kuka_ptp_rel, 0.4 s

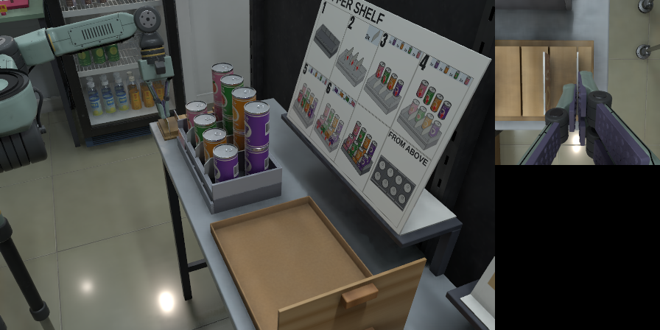R joints -99 91 83 100 69 96 87, 560 316 55, 0 -31 -95, -100 0 1, 1. Torso joints 617. Base. Camera 385 -776 655, 29 75 -59, 93 -37 -1

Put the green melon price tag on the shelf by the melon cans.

PTP_REL {A1 -0.40, A2 3.71, A3 -4.11, A4 5.77, A5 -4.93, A6 -0.64, A7 -6.33}
GRIP(0.1)
SET_torso({t1 1.4})
